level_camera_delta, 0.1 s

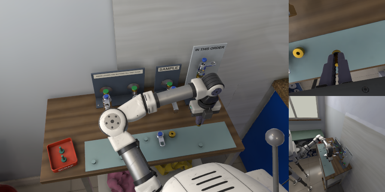R 255 830 569, 1 100 0, 98 -1 18, 6. Base. Camera 924, 2 76 64, 100 -3 0

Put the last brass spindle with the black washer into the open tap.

R452486522500500501494
